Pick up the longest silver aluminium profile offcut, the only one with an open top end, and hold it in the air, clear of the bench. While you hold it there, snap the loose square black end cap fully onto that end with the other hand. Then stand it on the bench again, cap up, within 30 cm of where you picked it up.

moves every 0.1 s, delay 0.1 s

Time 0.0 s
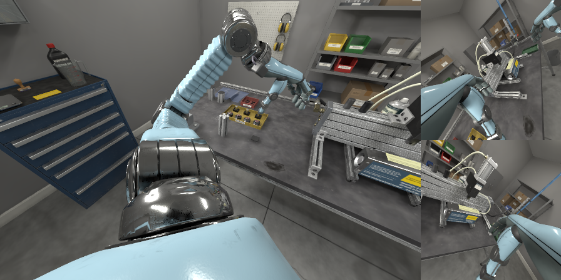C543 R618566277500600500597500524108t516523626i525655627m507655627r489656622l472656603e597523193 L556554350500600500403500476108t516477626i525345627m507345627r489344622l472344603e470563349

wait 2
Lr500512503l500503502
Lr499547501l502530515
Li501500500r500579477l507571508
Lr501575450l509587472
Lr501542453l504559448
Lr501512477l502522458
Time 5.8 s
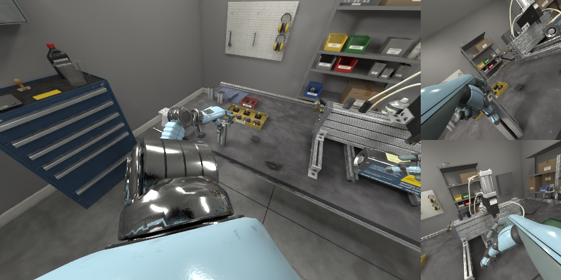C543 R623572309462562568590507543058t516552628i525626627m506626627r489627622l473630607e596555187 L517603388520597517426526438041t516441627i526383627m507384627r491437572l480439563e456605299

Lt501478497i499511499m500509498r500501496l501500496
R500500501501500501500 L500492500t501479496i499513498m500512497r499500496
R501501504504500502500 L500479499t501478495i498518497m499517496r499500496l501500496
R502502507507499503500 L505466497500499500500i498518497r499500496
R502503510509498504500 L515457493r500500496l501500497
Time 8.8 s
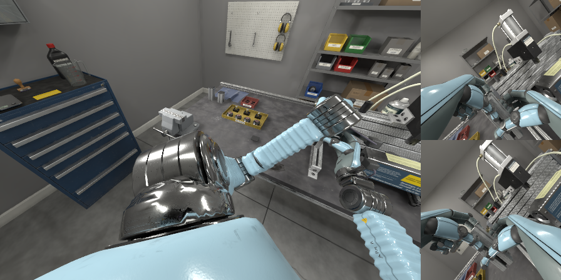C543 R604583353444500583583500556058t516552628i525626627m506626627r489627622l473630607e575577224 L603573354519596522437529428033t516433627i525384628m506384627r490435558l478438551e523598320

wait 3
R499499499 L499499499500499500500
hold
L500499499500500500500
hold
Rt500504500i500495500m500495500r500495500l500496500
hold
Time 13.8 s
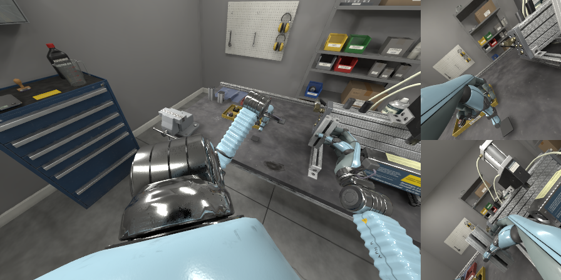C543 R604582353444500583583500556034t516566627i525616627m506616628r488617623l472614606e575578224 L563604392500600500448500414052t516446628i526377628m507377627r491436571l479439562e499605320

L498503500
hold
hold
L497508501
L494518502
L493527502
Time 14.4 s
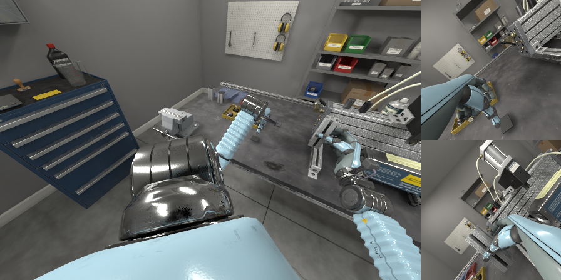C543 R604583353444500583583500556034t516566627i525616627m506616628r488617623l472614606e575578224 L561608393500600500448500414052t516446628i526377628m507377627r491436571l479439562e497606318

L493531501
L496528500
L498521500
L500514500
L500509499
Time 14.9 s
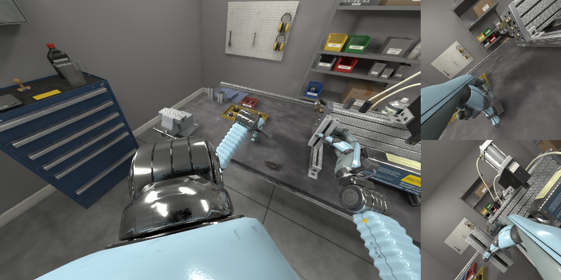C543 R604582353444500583583500556034t516566627i525616627m506616628r488617623l472614606e575578224 L559621393500600500448500414052t516446628i526377628m507377627r491436571l479439562e493609313

L499505499
hold
hold
hold
Lt500495500i500505500m500505500
hold
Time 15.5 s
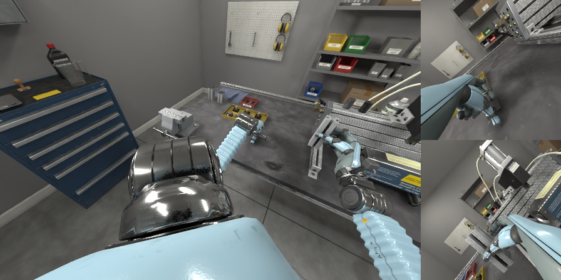C543 R604582353444500583583500556034t516566627i525616627m506616628r488617623l472614606e575578224 L559624393500600500448501414051t516445628i526377627m507378627r491436571l479439562e492610311

L500501500i500505500m500505500
Rt500525494m500486496r501494499 Lt500496499i500505500m500505500
Lt500496499i500505500m500505500
Lt500496499i500505500m500505500
Lt499500500i500505500m501500500
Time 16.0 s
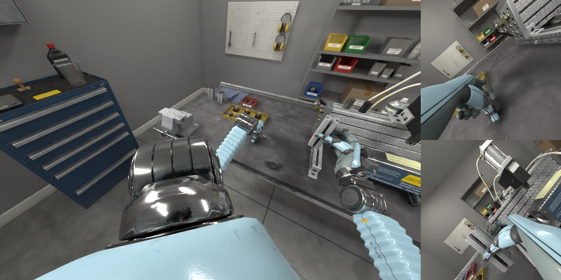C543 R604582353444500583583500556034t516566627i525616627m506616628r489617623l472614606e575578224 L559624393500600500449501414037t516438627i526384627m507385627r491436571l479439562e492610311

Lt500498500i500501500m500501500
Lt500494500i499503500m500504499r500501497l501500498
Lt501489499i499505500m499507499r500500496l501500496
Lt501488499i499506500
Li499507500m500507499r500500496l501500496
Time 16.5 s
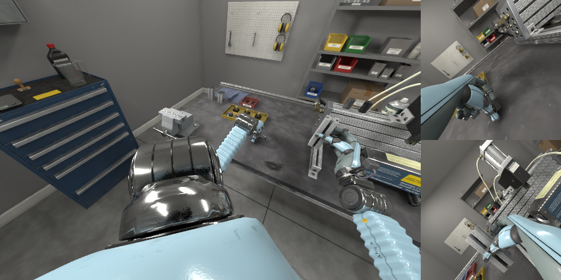C543 R604582353444500583583500556034t516566627i525616627m506616628r489617623l472614606e575578224 L559624393500600500448501414034t516436627i526385627m506386627r491437568l480439559e492610311

Lr499500496l501500497
Lm500508498l501500497
Lr499500496l500500497
L500493499
L500480499r500500496l500500497
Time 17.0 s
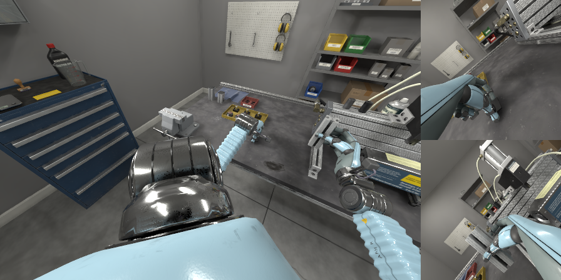C543 R604582353444500583583500556034t516566627i525616627m506616628r489617623l472614606e575578224 L559623393500600500448500414033t516436627i525385627m507386627r490437562l479439554e493609312

L502465498
L505455495499501500500r500499497l500499497
L509451492498501499500
L513451488497502498500
L517453484497502498500r499498499
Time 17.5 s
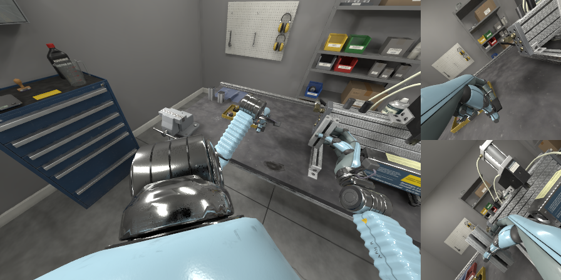C543 R604582353444500583583500556034t516566627i525616627m506616628r489617623l472614606e575578224 L563600390502600498447499415033t516436627i525385628m507386627r491437559l478438551e500603322

L520454482496503497500
L522455481496503497500
L522456481496503497500
L521456481496503497500
L521456481496503496500
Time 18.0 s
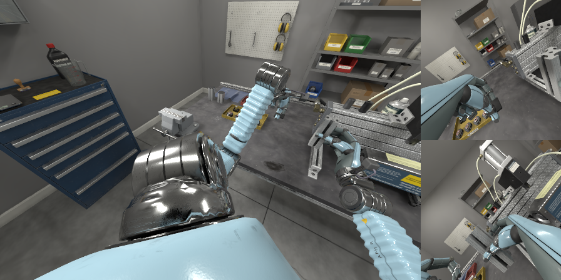C543 R604582353444500583583500556034t516566627i525616627m506616628r489617623l472614606e575578224 L575575379507599491443497418033t516436627i525385628m507386627r490435558l478438551e517592331

L523458479497503496500e521470518
L526462476497503497500e503464528
L529471473497502498500e499465526
L533481470e508472514
L537489467499501499500e517481503
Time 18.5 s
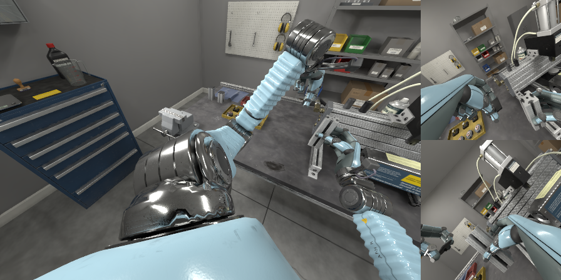C543 R604582353444500583583500556034t516566627i525616627m506616628r489617623l472615606e575578224 L589558367511598486440495420033t516436627i525385628m507386627r490435558l478438551e522577341

L538496466499501499500e522488496
L530503472e516495495
R499499500 L518511483e502500499
L507511493e493503502
R499499500 L501506498e494503502
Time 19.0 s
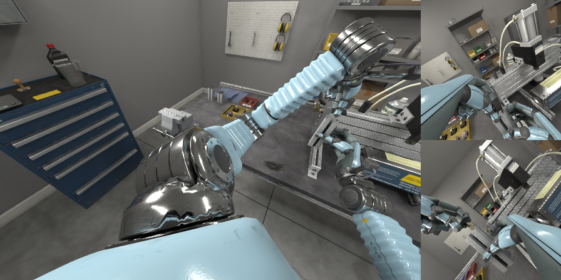C543 R604582353444500583583500556034t516566627i525616627m506616628r489617623l472615606e574578224 L604559354511598485440495421033t516436627i525385628m507386627r490435558l478438551e529570341

hold
hold
hold
R499499500
hold
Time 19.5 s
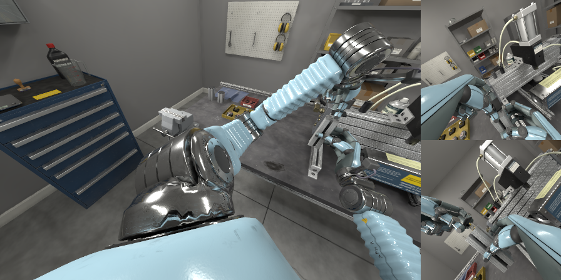C543 R604582353444500583583500556034t516566627i525616627m506616628r489617623l472615606e575578224 L604560354512598485439495421033t516436627i525385628m507386627r490435558l478438551e528571342

hold
R500499499
hold
L498502501500501498500
L496507503500503496500e481506506
L496510503500503496500e477505508
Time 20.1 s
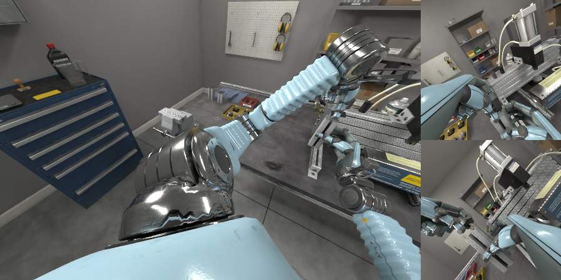C543 R604582353444500583583500556034t516566627i525616627m506616628r489617623l472615606e574578224 L604562355514598485437497422033t516436627i525385628m507386627r490435558l478438551e524572343

L497507501
L498504500
L498502500
L497501501
L498501502
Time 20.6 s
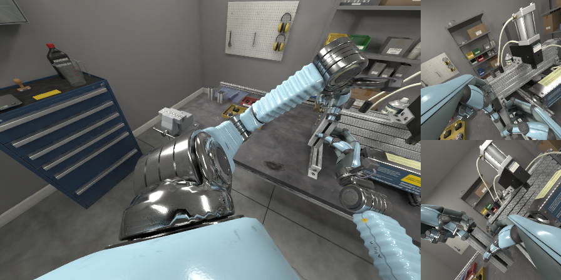C543 R604582353444500583583500556034t516566627i525616628m506616628r489617623l472615606e575578224 L603564355516597484436498423033t516436627i525385628m507386627r490435558l478438551e520574344

Rt502525494r500494498l501498500
L498500498500500500500
L498500497501500502500
L501500497505501506500
L504500497508501510500e508483505
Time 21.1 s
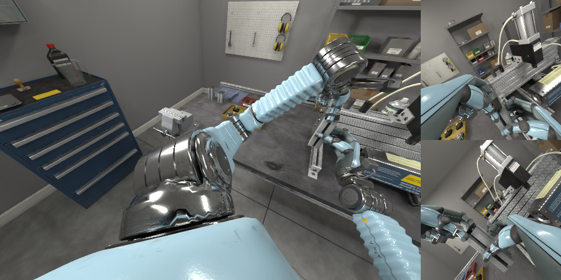C543 R604582353444501583583500556034t516566627i525616628m506616628r489618622l473615606e575578224 L603565355512599487436498423033t516435627i525385628m507386627r490435558l478438551e521572344

L505500496508501511500e508477508
L503499497506501508500e505480507
L500500498503500504500
L500499499
L500499499
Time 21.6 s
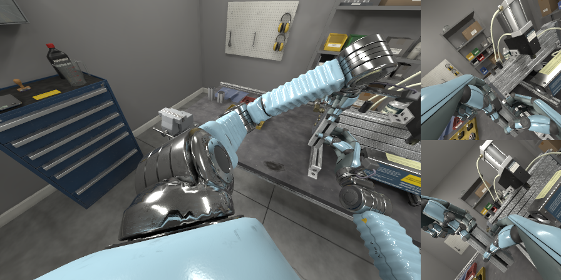C543 R604582353444500583583500556034t516566627i525616628m506616627r489617622l473615606e575578224 L603565355499600497436497423033t516435627i525385628m507386627r490435558l478438551e523565347

hold
hold
L499503499
L499506499t500483497i499511498m500511498l501500500
L500508499t501476495i499516497m499515497
L499509498t501475494m499516496
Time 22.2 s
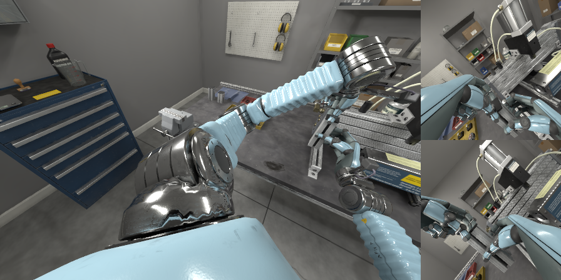C543 R604583353444501583583501556034t516566627i525616628m506616627r489617622l473614606e575578224 L604566355500600497436497423033t516435627i525385627m507386627r490435558l478438551e523566347

L499511498t502473493i498519496m499519496
L499512499
L498514499
Rt502526494m500488498r500496500l500498500 L498516498
L498518498
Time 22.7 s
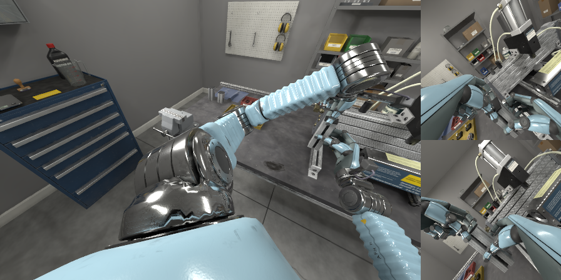C543 R604584353444501583583501556034t515566627i524616628m506616628r488618622l472615606e574578224 L604568355501600497436498423032t515435626i525386627m506386627r490435558l478438551e521567346

L499519498
hold
L498516498
hold
L498516498
L498515498
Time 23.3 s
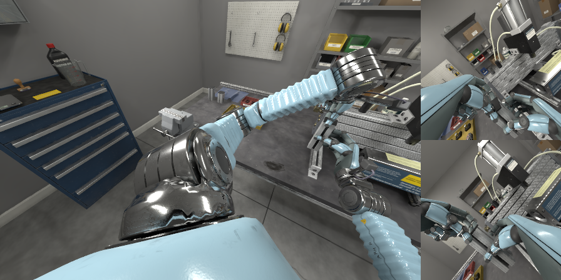C543 R604585353444502583583502556034t513566626i524616628m506616628r488618622l471615606e574578224 L604569355502600497436499423032t515435626i525386627m506386627r490435558l478438551e521568346

L499509498
L499501498
R499493499502500499500 L499496498
R500496499 L500494499e500488505
L500496499e497486507
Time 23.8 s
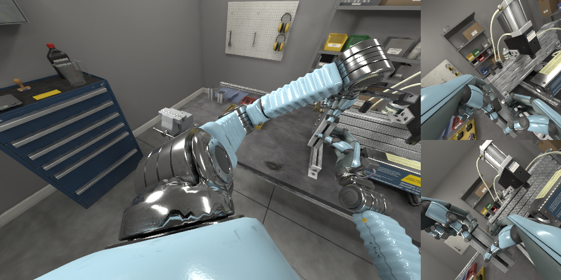C543 R604582353444500583583500556034t514566627i525616628m506616628r488618623l472615606e574578224 L604565355500600497436497423032t515435626i525386627m506386627r490435558l478438551e522564347

L499497499e497490505
L499498499
hold
hold
hold
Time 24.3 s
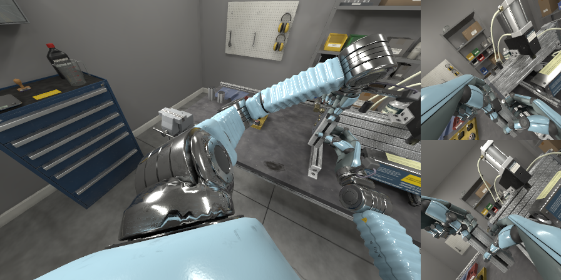C543 R604582353444500583583500556034t515566627i525616628m506616628r488618623l472614606e575578224 L604565355499600497436497423032t515434626i525386627m506386627r490435558l478438551e521562349

Rt501519496i499484497m500491498r500497500
Rt500507499i500495499m500497499r500499500l500499500
Rt500499500i500501500m500501500r500501500l500501500
Rt500497500i500503500m500503500r500503500l500504500
Rt500496501i500505500m500505500r500505500l500505500
Rt500486501i500512499m500512499r500511500l500515500
Rt501485501i500510500m500509500r500508500l500512500
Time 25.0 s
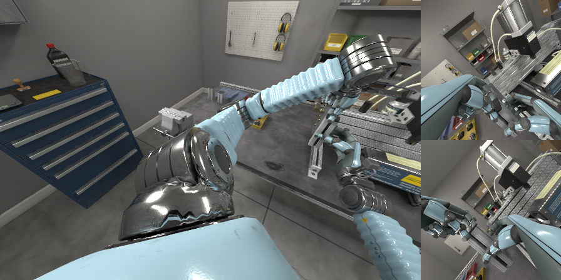C543 R604582353444500583583500556048t515559628i525623628m506623628r488624623l473622606e575578224 L604565355500600497436497423032t515434626i525386627m506386628r490435558l478438551e521562349

Ri500504500m500505499r500504500l500509500
R500499498t501497500 L498499501
R508499492t500502500m500499500 L491499508e485491508
R517499484 L482499515e472488513
R522498478e523480482 L473501522
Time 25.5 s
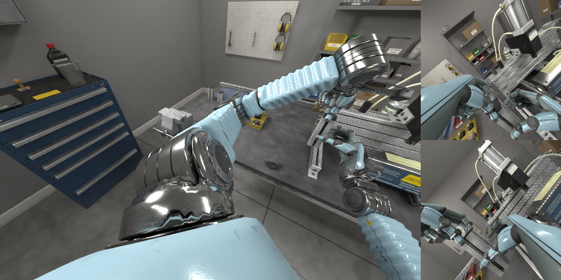C543 R608582350444500583583500556061t516550628i525628628m506628627r488628623l473631606e578575221 L600565358499600496436497423032t515434626i525386627m506386628r490435558l478438551e515559351

R526496475 L468504527
R528492475 L465507529501501499500
R526490476 L464511529
R521490479 L464513530501500499500
R516491484 L465513530501500499500
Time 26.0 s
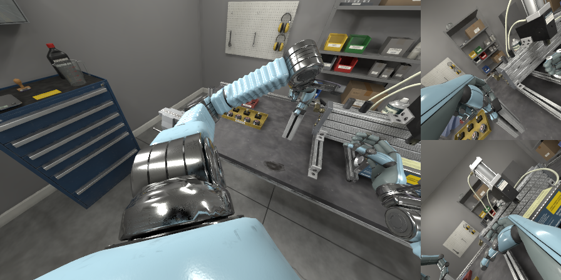C543 R621579338444500583583500556060t516551628i525628628m506627628r488628623l473631606e588565213 L583569373501600497435498424032t515434626i525386627m506386628r490435558l478438551e495562353

R509494492 L464513530501500499500
L464513529501500499500
L467516528501500499500
R499500499 L471519525
R500500499 L478525517501499500500
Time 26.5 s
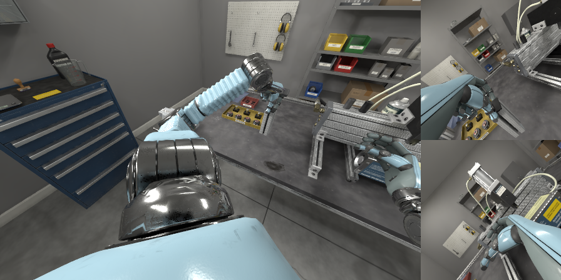C543 R624577335444500583583500556060t516551628i525628628m506627628r488628623l473631606e590560210 L562580390503600498434501425032t515434626i525386627m506386628r490435558l478438551e472572346

L487529510
L494529504501500500500
L498527501
L500519499t503473494i498518497m500519494
L500511498
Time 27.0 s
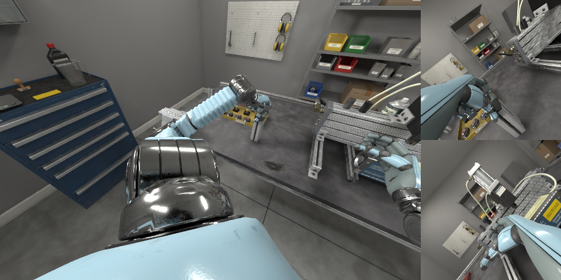C543 R625577335444500583583500556060t516551628i525628628m506627628r488628623l473631606e590560210 L558595393503600499434502425032t515434626i525386627m506386628r490435558l478438551e467580340

L500504499
hold
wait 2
L500501499
hold
hold
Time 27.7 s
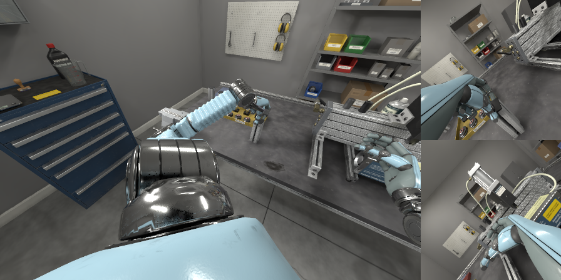C543 R624577335444500583583500556060t516551628i525628628m506627628r488628623l473631606e590560211 L558596393504600499434502425032t515434626i525386627m507386628r490435558l478438551e467581340

hold
L500499500
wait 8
Lt502486498i499509499m500510498r501500500l499500500
Lt500501500i500501500m500501500
Lt500502500i500498500m500498500
Lt500504501i500496500m500496500
Lt500510501i500490500m500490500r500501502l500501503
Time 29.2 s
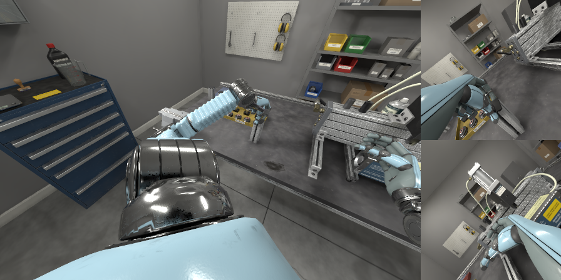C543 R624577335444500583583500556060t516551628i525628628m506627628r488628623l473631606e590560210 L559595393504600499434502425036t515437627i526384628m507384628r491435558l477438551e467580340

Lt501513501i500488500m500488500r501503505l501500504
R500500500 Li500494499m500493499r500501509l501501507
Lt501503500i500499500r500500506l501500504
L500495499t500499500m500501500r500500504l502502505
L499486500m500501500r499500503l502501504
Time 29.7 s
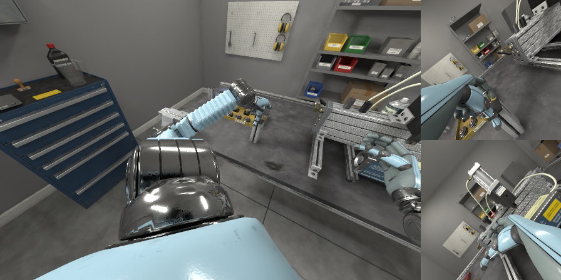C543 R625577335444500583583500556060t516551628i525628628m506627628r488628623l473631606e590560211 L559595393503600499434502425058t516449628i526374627m507374627r491437566l478439558e467580340

L498475499l502501504
L497467496r499500503l501499502
L494463492r500500503l501499501
L491462488
L490467488
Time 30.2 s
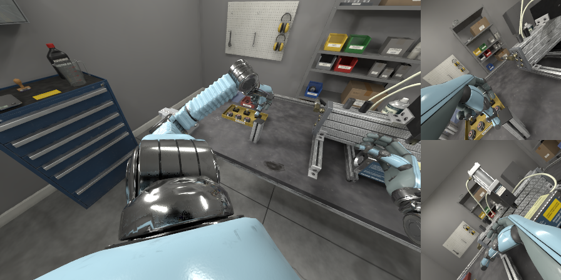C543 R625577335444500583583500556060t516551628i525628628m506627628r488628623l473631606e590560211 L556579391504600499434502425057t516448628i526375628m507374627r491438571l479439562e468574344

L492475491
L495484494
hold
hold
hold
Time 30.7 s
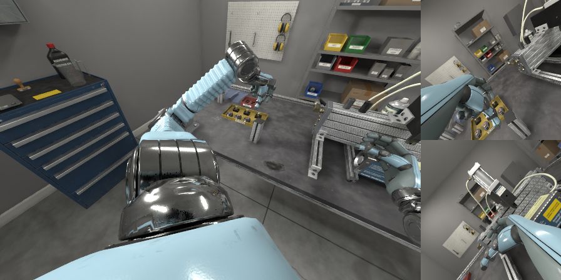C543 R625577335444500583583500556060t516551628i525628628m506627628r488628623l473631606e590560211 L554570387504600499434502425057t516448628i526375628m507374627r491438571l480439562e467569346

hold
hold
hold
hold
hold
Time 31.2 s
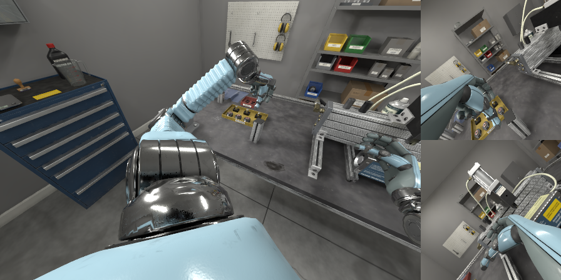C543 R625577335444500583583500556060t516551628i525628628m506627628r488628623l473631606e590560211 L554570388504600499434502425057t516448628i526375628m507374627r491438571l480439562e467569346

hold
hold
hold
hold
hold
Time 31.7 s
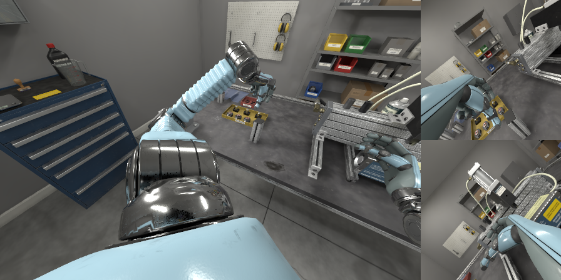C543 R625577335444500583583500556060t516551628i525628628m506627628r488628623l473631606e590560211 L554570388504600499434502425057t516448628i526375628m507374627r491438571l480439562e467569346

done
